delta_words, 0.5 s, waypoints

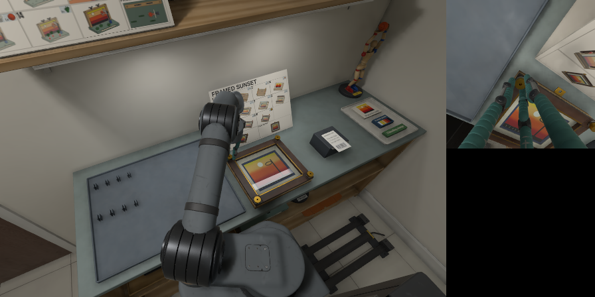R 29 766 590, 0 100 0, -22 0 98, 25. Base. Head -26 50. Camera 823, 0 77 64, 100 0 0

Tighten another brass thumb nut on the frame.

R right 0 cw 1 open 11 B500500500 E500500
